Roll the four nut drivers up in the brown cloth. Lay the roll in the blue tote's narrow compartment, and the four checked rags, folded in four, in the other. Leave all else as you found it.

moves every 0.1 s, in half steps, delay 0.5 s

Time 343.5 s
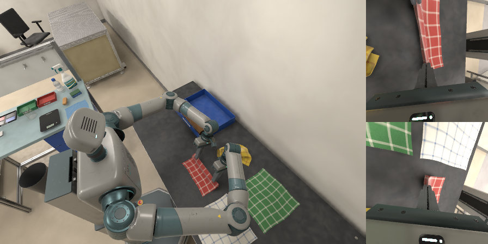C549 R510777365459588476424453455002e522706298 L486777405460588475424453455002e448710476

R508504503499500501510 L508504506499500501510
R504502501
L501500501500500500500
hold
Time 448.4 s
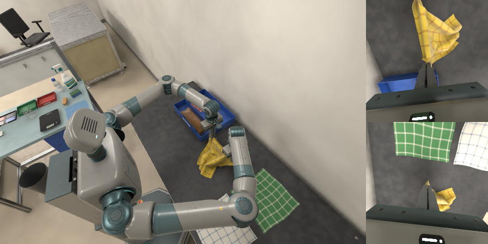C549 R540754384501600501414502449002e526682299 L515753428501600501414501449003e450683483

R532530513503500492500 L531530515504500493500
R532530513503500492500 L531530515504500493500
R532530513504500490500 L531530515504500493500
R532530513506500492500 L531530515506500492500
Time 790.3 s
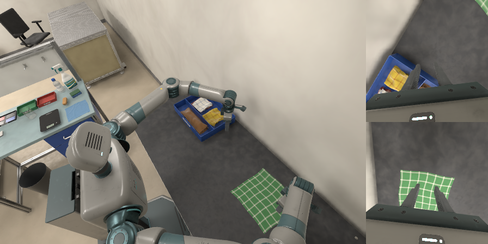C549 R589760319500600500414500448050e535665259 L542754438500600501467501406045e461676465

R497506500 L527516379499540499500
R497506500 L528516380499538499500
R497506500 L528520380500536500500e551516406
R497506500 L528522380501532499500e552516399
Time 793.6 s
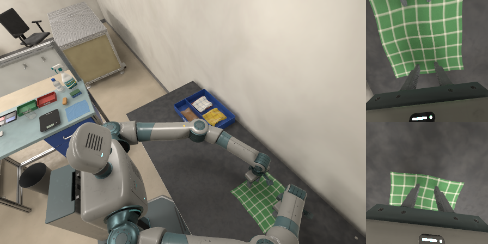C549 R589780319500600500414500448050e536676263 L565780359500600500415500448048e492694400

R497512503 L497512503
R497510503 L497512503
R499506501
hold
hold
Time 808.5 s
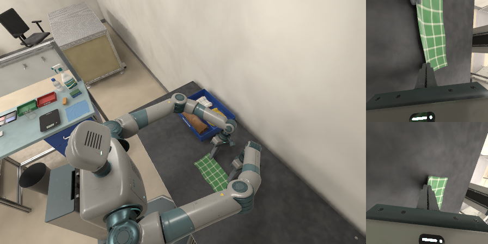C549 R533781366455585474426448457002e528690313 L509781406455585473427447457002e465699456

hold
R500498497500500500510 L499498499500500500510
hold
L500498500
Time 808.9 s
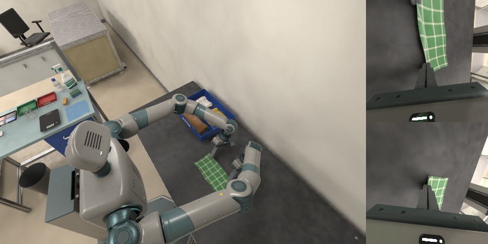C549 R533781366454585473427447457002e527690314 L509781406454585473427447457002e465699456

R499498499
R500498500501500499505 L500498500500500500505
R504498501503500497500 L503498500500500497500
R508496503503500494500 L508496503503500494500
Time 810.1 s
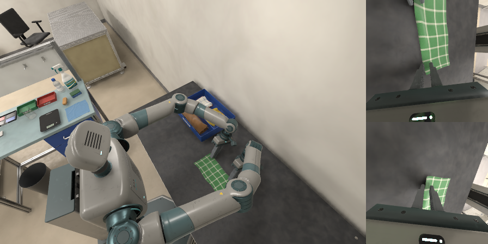C549 R536781367459588476424452456018e528688313 L512781407458588475425452456017e465697457

R521458510519500468500 L520460512519500468500
R523452506517500469506 L515456507517496469500
R531450489517500475500 L506458506517486475500e483462525
R543454467513500482503 L496466501516474482504e484470521
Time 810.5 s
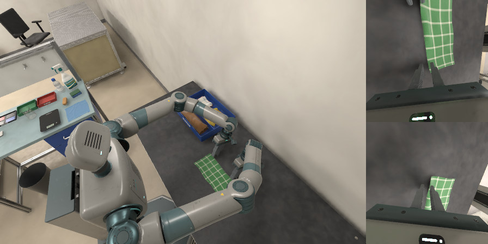C549 R540780370466592480421461453024e530685310 L516780410466592480421461453023e464694459

R549462447509500486500 L486474500511464489500e490476515
R552470436506500492503 L482480496510460493500
R550474431504500493500e509484441 L480484497507460496500
R550478428503500494503e506484441 L477486497506460497500
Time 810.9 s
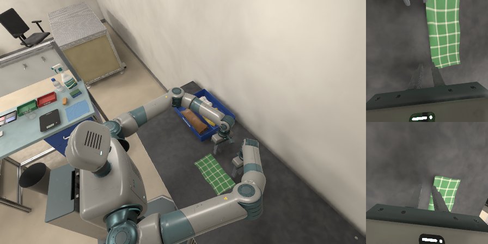C549 R544773372484598490415481450034e533673301 L520773412484598490416481449026e460688464

R550480428e503486443 L477488497506458497500
R549482427501500496503e503492446 L476490495504458499504
R548482426e502498445 L476492495504458499500
R548482426503500497504e501496443 L476492495504458499500
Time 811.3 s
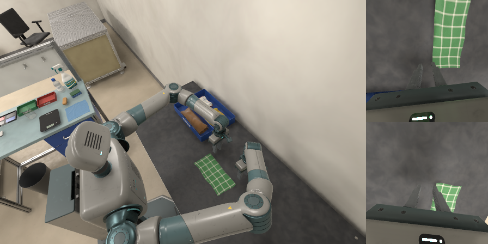C549 R553767363492600496414491449040e535668289 L518769412492600496427491432030e458684467

R546482427 L476494495504458499500
R546482427501500496500 L475494494503458497500
R543482427 L473496493501458499500
R543480430501500496504 L473498493501458499503
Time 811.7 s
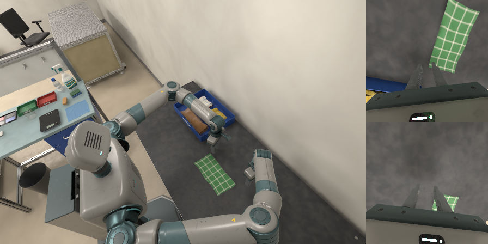C549 R563764350495600497414494449046e536665278 L514767412495600497449495414034e455683469

R542480431e495496458 L473500493501458499500
R540480433e495494463 L473502493501458499500
R539482434500500497500 L473504490501460499500
R536482437500500497503 L473506490501458499500
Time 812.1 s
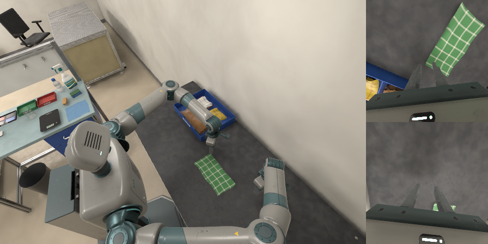C549 R570761339496600498414496449050e536664268 L511767411497600498469497405034e453683471

R536484440501500496500 L472508488501458499500
R536484440 L472510491501458499500
R535484441 L472512491501458499500
R532484441499500499503e495498480 L470514490501458499503
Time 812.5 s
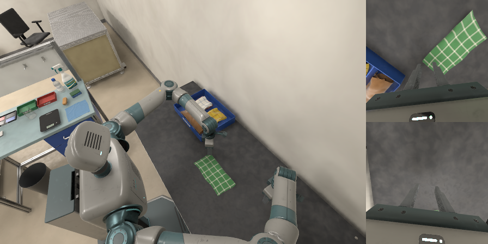C549 R578758327498600499414497449054e535662260 L506767410498600499494499400037e451684473

R530486445e495500483 L472516488501458499500
R530486445e495502483 L472516488500460500500
R523490455501500499500e499502490 L476514490500466500500
R517492466e499504493 L480510491500474500500
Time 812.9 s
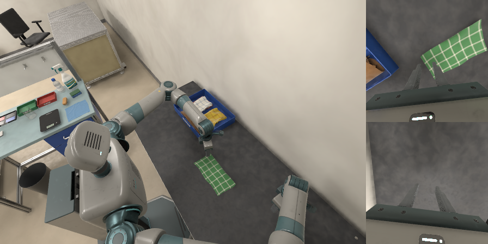C549 R585756317499600500414499449057e534663253 L502769408499600500519500402037e449686473

R509494480 L489506494500484500500
hold
L497500500
hold
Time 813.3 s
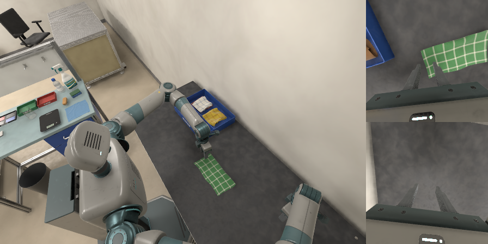C549 R591754308500600500414500449060e533662249 L498771406500600500543500410040e448689474

hold
hold
hold
hold
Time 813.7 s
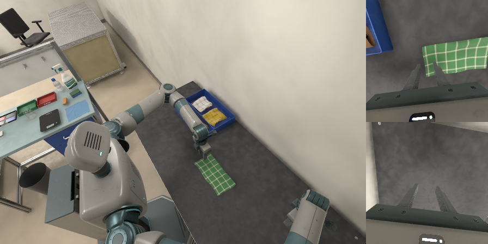C549 R593753304500600500414500449060e532662247 L496773405500600500551500414040e448690474

R497496503
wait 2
R497498500
hold
L497500500
L497514497496500499500
L499528496493500496500
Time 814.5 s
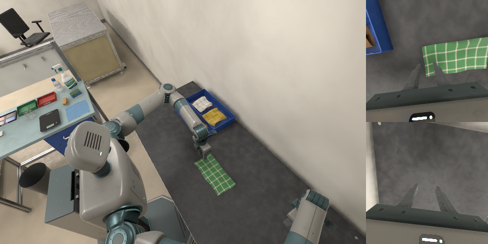C549 R593753304500600500414500449060e532662248 L496773405500600500551500414040e448690474

L499540493492500494500
L499540496492500494500
L497536497
L497530500
L499524499
L499518499
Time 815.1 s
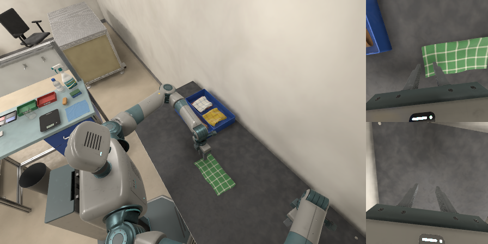C549 R593753304500600500414500449060e532662248 L496776405501600498551497414040e446693474

L499512499
hold
hold
hold
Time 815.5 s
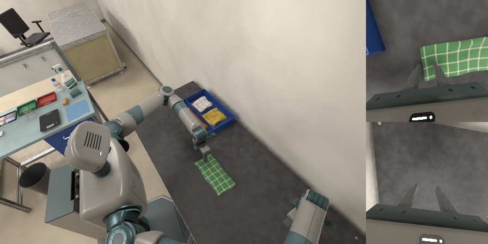C549 R592753304500600500414500449060e532662248 L496782404503600495551494414040e444697475

L497498500
L497500500
L497502500
L499506499
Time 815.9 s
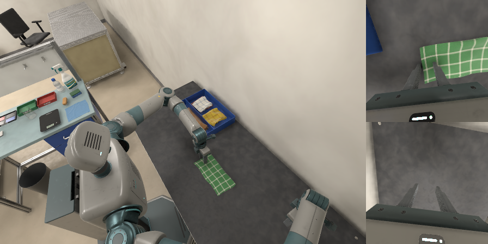C549 R593753304500600500414500449060e532662248 L496784404503600495551494414040e444698474

hold
hold
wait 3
L497504500
L499504499499500499495
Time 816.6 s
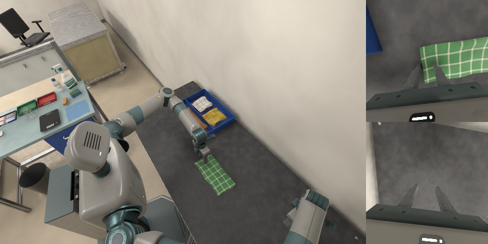C549 R592753304500600500414500449060e532662248 L496784404503600495551494414040e445698474

hold
L500502494499500499495
L501502493
L503504492496500499495
L503504492
L503502492499500499496
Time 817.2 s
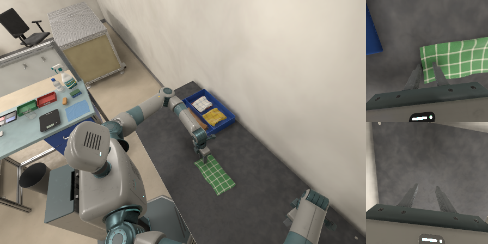C549 R592753304500600500414500449060e532662248 L496784404503600496551495414036e445698474

L503502492499500499500
L503504492499500499495
L503504492
L503502492497500497494
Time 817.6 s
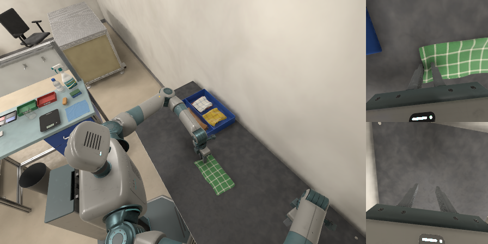C549 R592753304500600500414500449060e532662248 L496785404503600495551494414026e445699474

L502502490
L502504490496502499495
L502504490
L502504490496500499496
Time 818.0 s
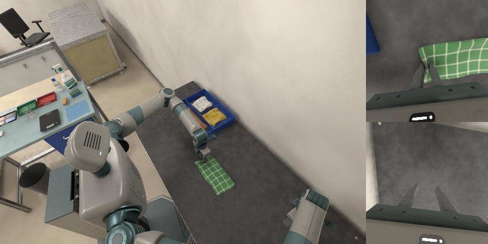C549 R592753304500600500414500449060e532662248 L497785403503600494551493414019e445699473

L503502489
L500504489
L502504490496500499500
L500504492496500499495
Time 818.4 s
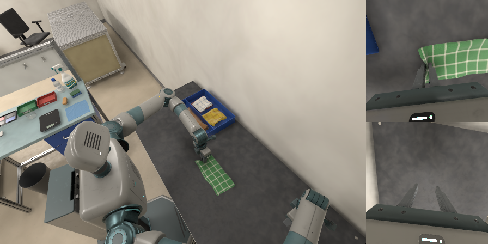C549 R592753305500600500414500449060e532662248 L497784402504600493551492414011e445699473

hold
hold
hold
hold
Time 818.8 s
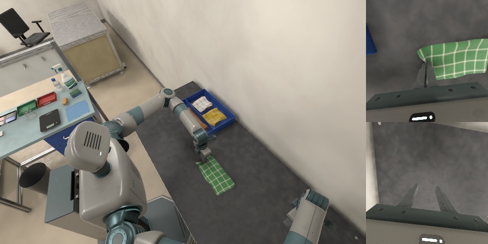C549 R592753304500600500414500449060e532662248 L498784401505600492551491415004e445699473

hold
L497502497500502500510
L497502497500502500512
L496502501501502501500
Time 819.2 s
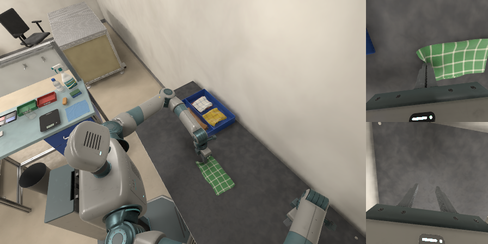C549 R592753304500600500414500449060e532662248 L498784400505599491551489415002e445700473

L496502501503500503506
L494502503
L494502503504500501506
L494502503504500501500
L494502503504500501506
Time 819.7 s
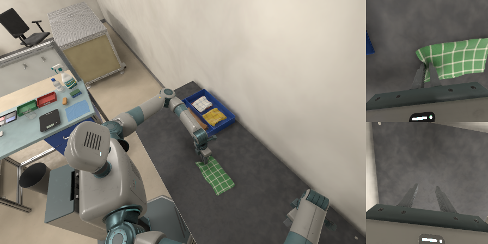C549 R593753304500600500414500449060e532662248 L499784400505599491550490414014e445700473

hold
L496500504501500501507
hold
L496500504500500500506
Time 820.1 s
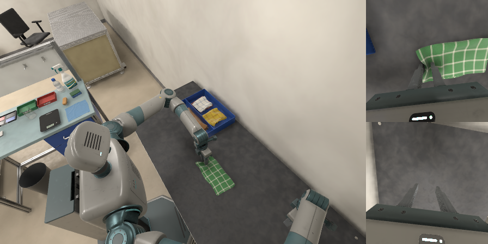C549 R593753304500600500414500449060e532662248 L498784400504600493551492414026e447699472

L496500504
L496500504500500500506
L496500504
hold
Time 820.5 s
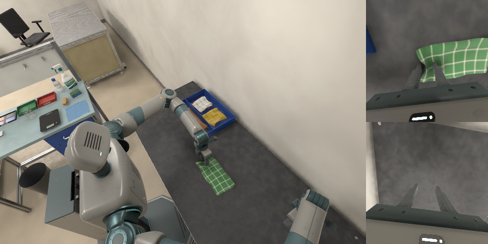C549 R593753304500600500414500449060e532662248 L498784400503600494551493414038e447699472

hold
hold
L497500503501500501500
L497502503506500503500
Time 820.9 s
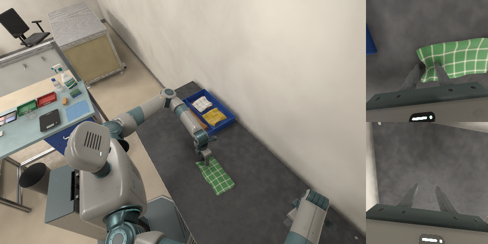C549 R593753304500600500414500449060e532662248 L498784401503600494551493414049e447699472

L496502501507500504500
L497502500507500504500
hold
hold
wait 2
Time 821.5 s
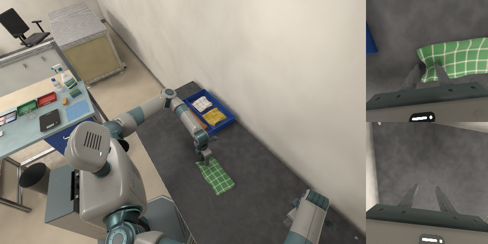C549 R593753304500600500414500449060e532662248 L498785401502600497551497414050e448699471

L497502500
L497504500
hold
hold
L497504500500500500500
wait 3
L499506499500500500496
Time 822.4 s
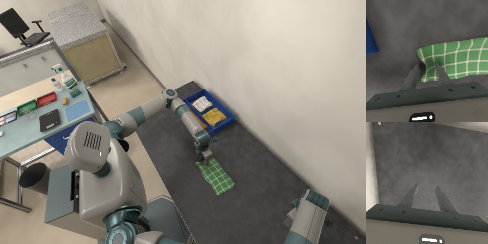C549 R592753304500600500414500449060e532662248 L498785401501600498551498414050e449699470

L500504497
L500504497500500500495
L501504496
L501504496500500500495
L500504494
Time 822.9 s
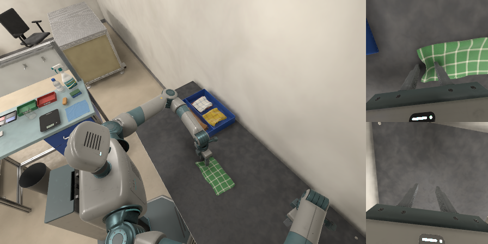C549 R592753304500600500414500449060e532662248 L498785401501600497551497414046e449699471

L500506494500500500496
L501504493
L501504493500500500495
L501504493
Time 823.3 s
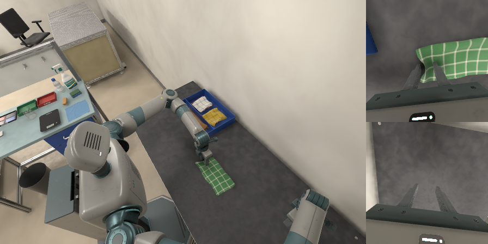C549 R592753304500600500414500449060e532662248 L498785400502600497551497414036e449699470

L501504493499500499496
L503504492
L501504493499500499494
L503504492497500500500
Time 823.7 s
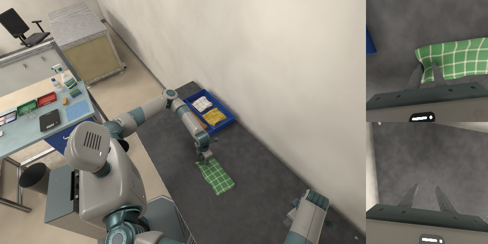C549 R592753304500600500414500449060e532662248 L499785399502600497551496414027e450699470

L501504493496500499496
L503502492
L503504492497500497497
L502504490497500497500
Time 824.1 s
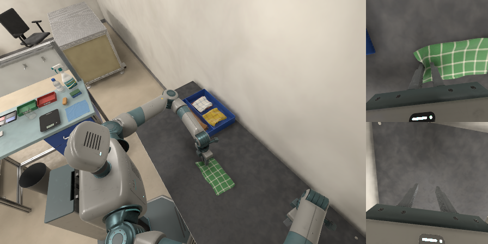C549 R592753304500600500414500449060e532662248 L499784399502600496550496414017e450700469

L502504490496500499497
L502504490
L503504489
L503502489499500499500
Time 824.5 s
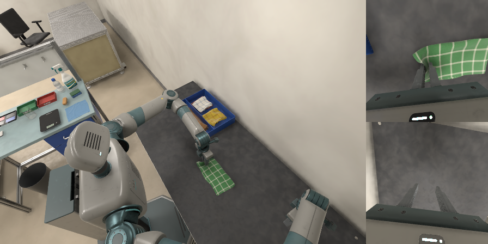C549 R592753304500600500414500449060e532662248 L500784398503600495550494414010e450700469

L503502489
hold
L500504494
hold
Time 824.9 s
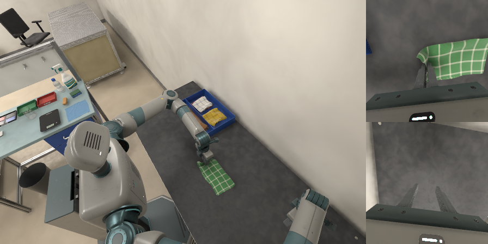C549 R592753305500600500414500449060e532662248 L500784397503600494551493414006e450700469

hold
hold
L500498494
L500492494
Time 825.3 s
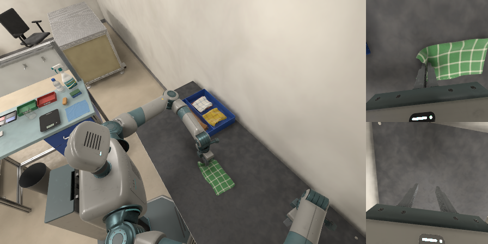C549 R592753304500600500414500449060e532662248 L501784396504600494551493414005e451700469

L501484493500500500500
L500476494501500501495
L501470493504500501500
L501468493506500503500
L504470490507500504500
L506474489508500506500
L506476486511500506500
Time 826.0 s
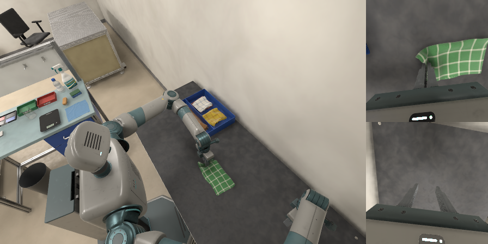C549 R593753304500600500414500449060e532662248 L501783396503600494551493414004e452700468

L506476486511500506500
L506478483511500506500
L507480482513500507500
L509484480513500507500
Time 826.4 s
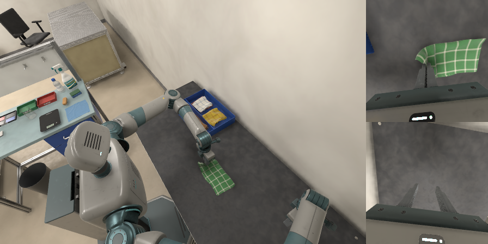C549 R593753304500600500414500449060e532662247 L502778394501600497551497414003e456697466

L509486480513500507500
L509488480511500506500
L510488479511500506500
L512488480511500506500
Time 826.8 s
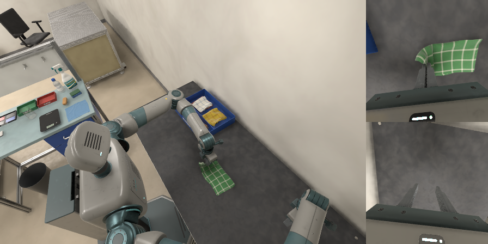C549 R593753304500600500414500449060e532662248 L503774392498600504551504414003e462694460

L510488479511500506500
L512490478511500506500
L510492479511500506500
L510494479511500506500
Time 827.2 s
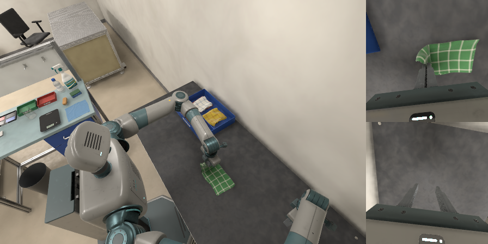C549 R593753304500600500414500449060e532662248 L505772388493599511550513415003e469693453

L510496479511500506500
L512498478511500506500e532492447
L510498479513500507500
L510498479514500506500
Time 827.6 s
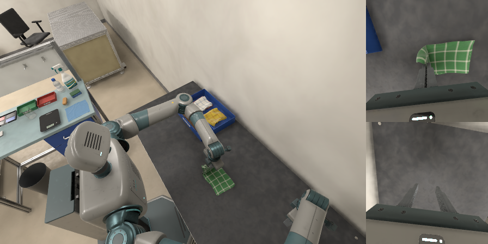C549 R593753304500600500414500449060e532662247 L508771384490598517550520416003e475691446

L510498479514500506500
L510500479513500507500e528496440
L512500478513500507500e526488441
L510502479513500507500e526484438
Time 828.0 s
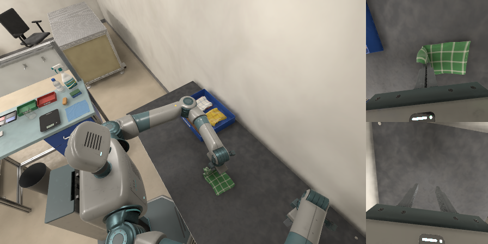C549 R593753304500600500414500449060e532662248 L510770381486596524549528417003e480690437

L510504479511500506500e526482435
L510504479511500506500e522492437
L510504479511502506500
L506504483510502504500
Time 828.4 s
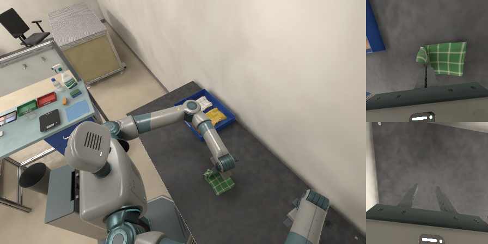C549 R593753304500600500414500449060e532662248 L512770377481593531548536420003e485689427

L504504487508500503500e512498455
Le507492473
hold
L499498501500500500500
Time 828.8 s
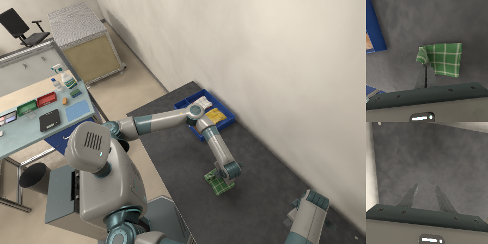C549 R593753304500600500414500449060e532662248 L515771372477589539545545423003e489687417

hold
hold
L497498500
hold
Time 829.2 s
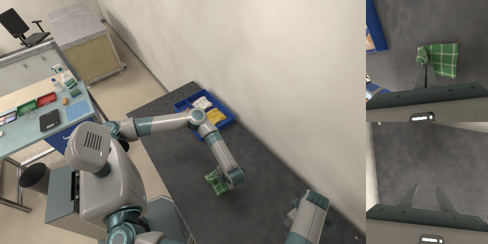C549 R593753304500600500414500449060e532662248 L516772371476587542545549425003e491686412

L497500500501500501500
L499500499
L501502493503500503500
L503504489504500501500
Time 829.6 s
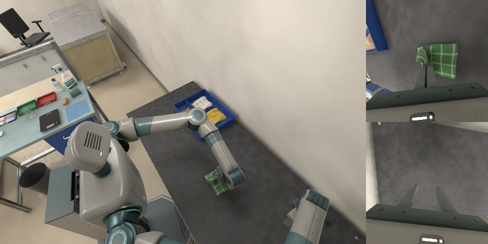C549 R593753304500600500414500449060e532662248 L516772371475587542545548425003e491686412

L506504486506500503500
L506506486506500503500
L506506486506500503500
L506506486506500503500
L506506486506502500500
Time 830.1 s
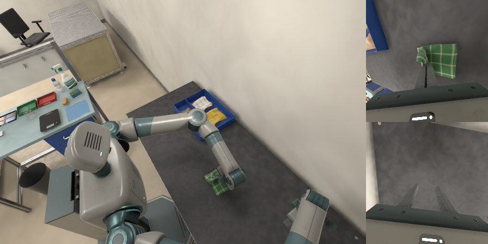C549 R593753304500600500414500449060e532662248 L516773370474587542544550425003e491687409

L507504485506502500500
L506506486504500501500
L506506486506500503500
L506508486506500503500
